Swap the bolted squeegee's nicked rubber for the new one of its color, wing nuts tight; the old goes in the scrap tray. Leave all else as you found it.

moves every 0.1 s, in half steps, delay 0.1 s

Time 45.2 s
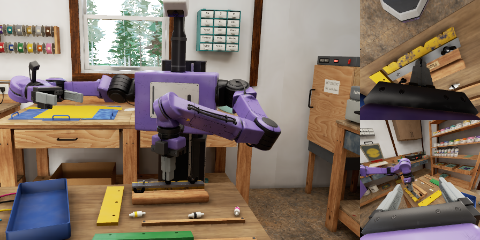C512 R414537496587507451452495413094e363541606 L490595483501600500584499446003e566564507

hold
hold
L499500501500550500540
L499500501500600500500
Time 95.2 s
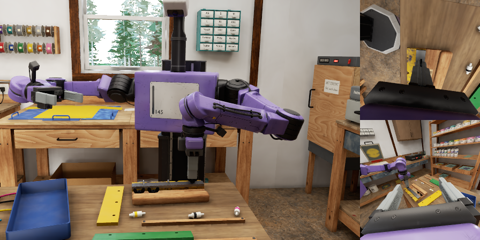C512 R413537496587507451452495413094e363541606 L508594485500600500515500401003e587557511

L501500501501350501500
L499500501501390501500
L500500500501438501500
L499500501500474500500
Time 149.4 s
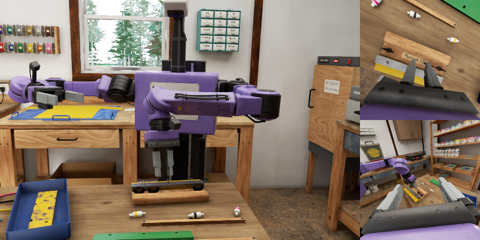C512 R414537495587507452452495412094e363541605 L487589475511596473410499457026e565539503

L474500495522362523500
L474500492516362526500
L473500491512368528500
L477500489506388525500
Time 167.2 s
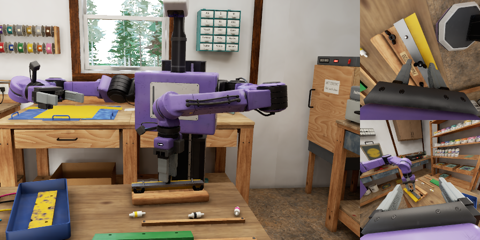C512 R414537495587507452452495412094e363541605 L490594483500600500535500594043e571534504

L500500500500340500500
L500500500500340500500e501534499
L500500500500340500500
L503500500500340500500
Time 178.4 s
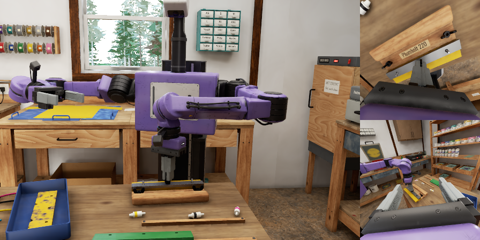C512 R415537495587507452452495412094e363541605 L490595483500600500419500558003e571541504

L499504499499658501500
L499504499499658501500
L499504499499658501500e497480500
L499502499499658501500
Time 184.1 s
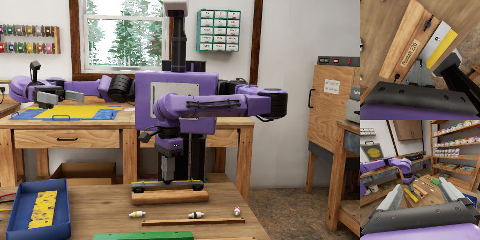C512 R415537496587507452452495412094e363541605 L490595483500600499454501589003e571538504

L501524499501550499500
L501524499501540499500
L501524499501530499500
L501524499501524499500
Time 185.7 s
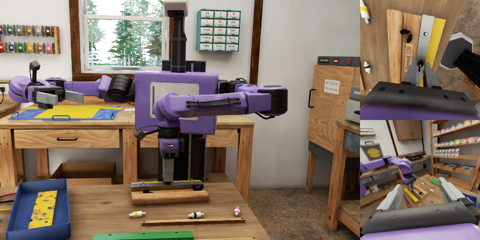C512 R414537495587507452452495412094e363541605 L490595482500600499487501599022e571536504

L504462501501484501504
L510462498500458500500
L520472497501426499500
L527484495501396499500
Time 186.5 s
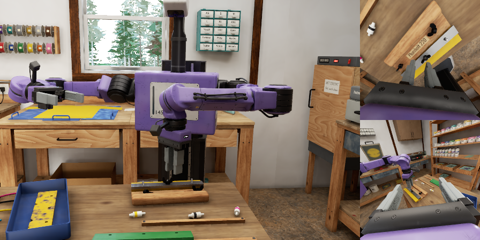C512 R414537495587507452452495412094e363541605 L495588481499600500425500567026e576535505

L537502493501358499500e524530509
L537502493501360499500
L535502495500360500500
L535504495500360500500
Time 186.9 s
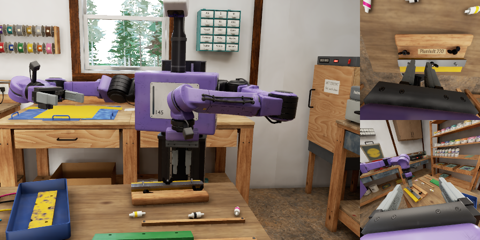C512 R414537495587507452452495412094e363541605 L500589480500600500400500493026e580541506

L534504493500358500500
L534502493500358500500
L534502493501360499500
L535502495501362499500e520536514
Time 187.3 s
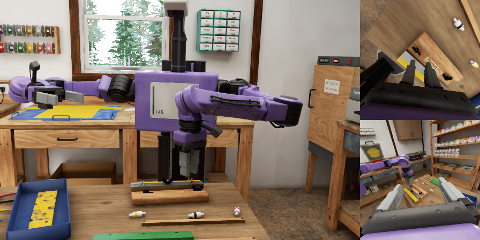C512 R414537495587507452452495412094e363541605 L506589479500600500435499424026e584545508

L532502495500374500500e516532512
L527502495500398500500e514526511
L518502495500428500500e507518507
L510506498500458500500e504512504
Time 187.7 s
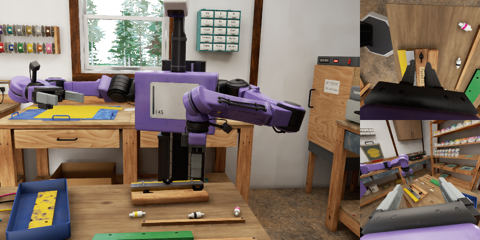C512 R414537495587507452452495412094e363541605 L511589478500600500500500400026e587550510

L503506500
L501506501
L500504500
hold
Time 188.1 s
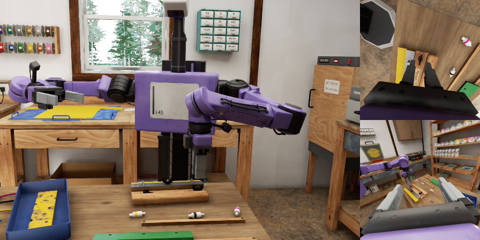C512 R414537495587507452452495412094e363541605 L512590478500600500519500402026e588552511

hold
hold
L500518500500504500492
L500534497500506500500
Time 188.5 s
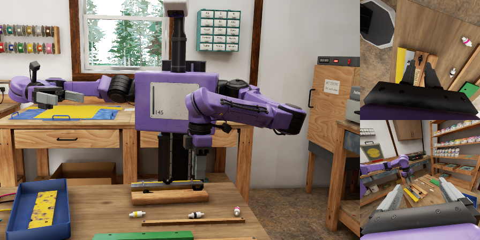C512 R414537495587507452452495412094e363541605 L512591478500600500519500402022e588552511

L500546497
L500544497500504500500
L500532500
hold
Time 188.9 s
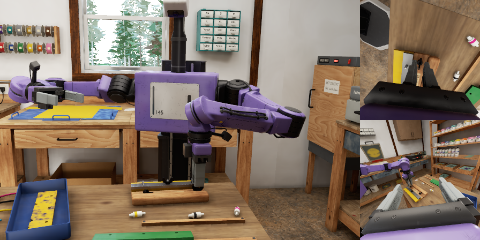C512 R414537495587507452452495412094e363541605 L512597477500600500516500401018e588555511

hold
hold
hold
L500500500500500500482
hold
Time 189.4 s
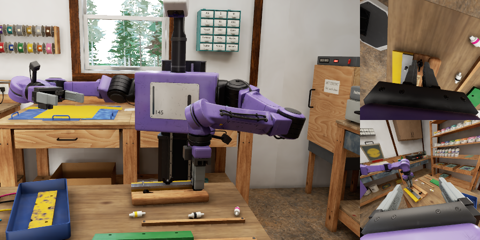C512 R414537495587507452452495412094e363541605 L512599478500600500516500401018e588556511

hold
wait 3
L500474500
L499452501500498500500
L497440506500482500500
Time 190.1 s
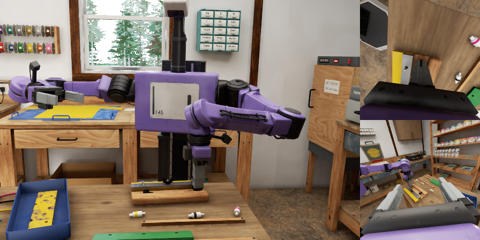C512 R414537495587507452452495412094e363541605 L512598478500600500516500401003e588555511

L493446513501462499500
L488460524501426499500
L484476532500396500500
L481490537500382500500
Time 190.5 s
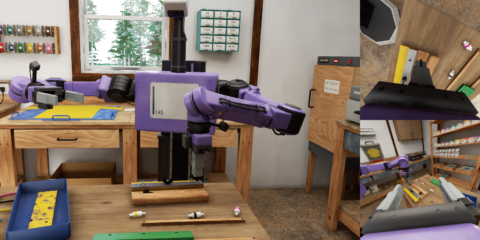C512 R414537495587507452452495412094e363541605 L511589479500600500533500406003e587552510

L481500534500386500500e482542502
L487510526500414500500e482548505
L491518516500446500500e485550507
L496516507500474500500e490536507
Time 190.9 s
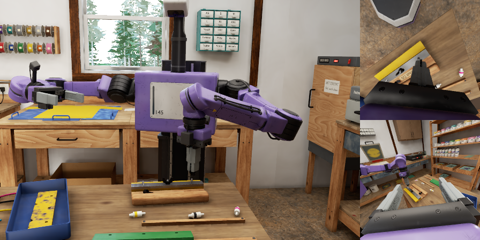C512 R414537495587507452452495412094e363541605 L508588485500600500582500442003e585558510

L499512504
hold
hold
L500502500
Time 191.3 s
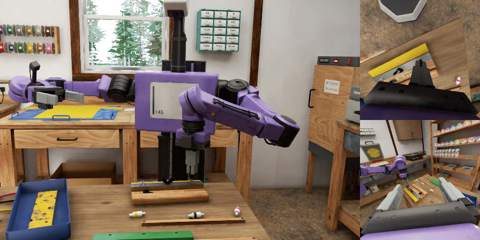C512 R414537495587507452452495412094e363541605 L508591486500600500588500452003e583562511

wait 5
L501500501
L501500501500502500500
L501502501500508500500
L500504500500518500500
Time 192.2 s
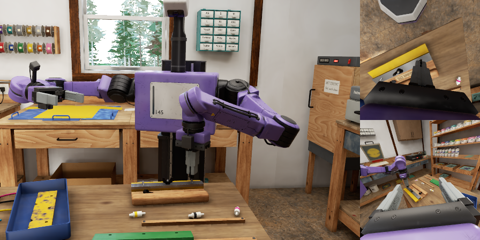C512 R414537495587507452452495412094e363541605 L508591486500600500587500452003e583562511

L500506500500532500500
L500506500501542501500
L501506499501546501500
L500506500500546500500
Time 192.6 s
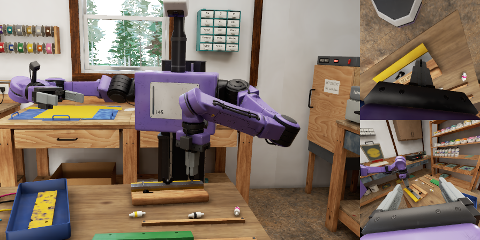C512 R414537495587507452452495412094e363541605 L508592486500600500578500437003e584562511

L500508500500540500500
L500506500500530500500
L500506500
L501506501500508500500
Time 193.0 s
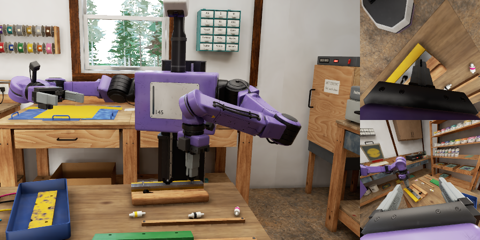C512 R414537495587507452452495412094e363541605 L508593486500600500563500422003e585561511

L501506501
L500506500
L500504500
hold
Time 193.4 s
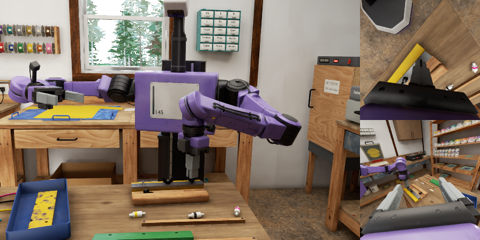C512 R414537495587507452452495412094e363541605 L508594486500600500561500421003e585561512

hold
L500502500500546500500
L500502500500592500500
L500504500500630500500
L500506500500644500500
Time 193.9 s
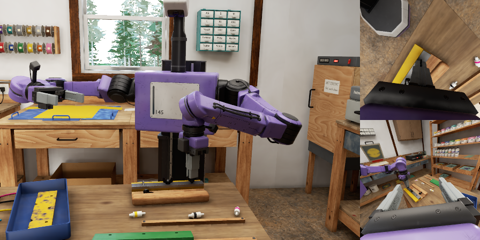C512 R415537495587507452452495412094e363541605 L508594486500600500544500410003e585559511

L500506500500648500500
L500506500500648500500
L499506499500648500500
L499506499500650500500e506470497
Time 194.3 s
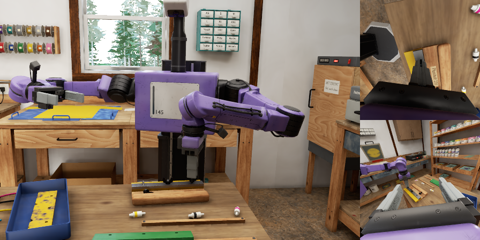C512 R415537495587507452452495412094e363541605 L508594486500600500465500406003e587553510

L499506499500650500500
L499504499500650500500
L499504499500650500500
L499504499500650500500
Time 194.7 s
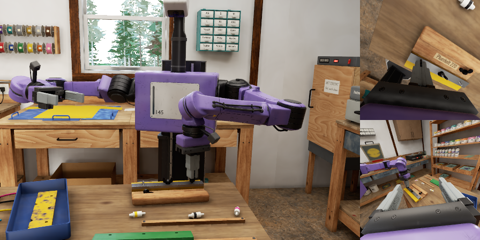C512 R415537495587507452452495412094e363541605 L508594486500600500407500463003e588547510

L499504499500650500500e501472499
L499504499500650500500
L499504499500650500500
L499504499500650500500
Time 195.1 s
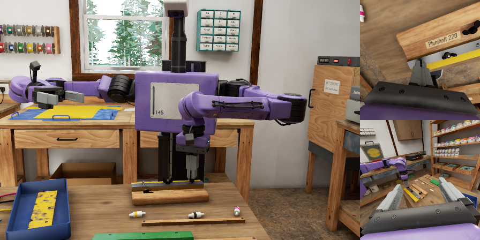C512 R415537495587507452452495412094e363541605 L508594486500600500410500545003e588542510

L499504499500648500500e500476500
L499504499500648500500
L497504500500650500500
L497504500500650500500
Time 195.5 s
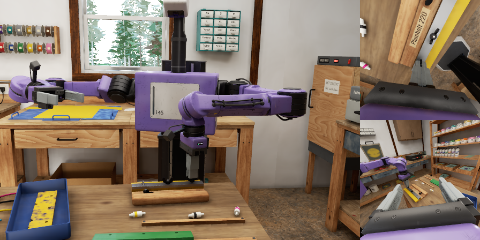C512 R415537495587507452452495412094e363541605 L508594486500600500473500596003e589537510

L497504500500650500500e497480500
L499504501500650500500
L499502501500650500500
L500502500500650500500
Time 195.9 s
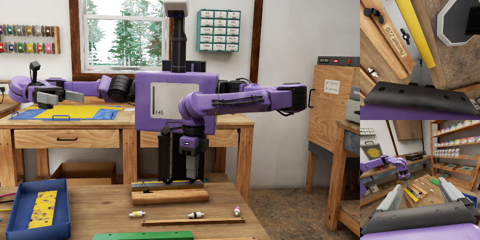C512 R415537495587507452452495412094e363541605 L508594486500600500553500585003e588533510

L500500500500650500500
L500498500500650500500e494480500
L500498500500650500500
L500498500500642500500
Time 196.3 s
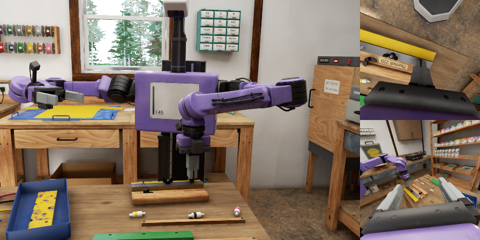C512 R414537495587507452452495412094e363541605 L508594486500600500599500517003e588529510

L500498500500602500500
L500498500500558500500
hold
hold
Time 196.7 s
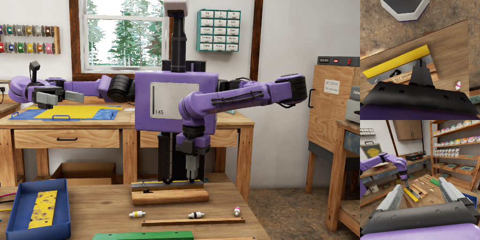C512 R414537495587507452452495412094e363541605 L508594486500600500589500455003e588527510

hold
hold
L499498499500450500540
L499498499500400500500e500518497
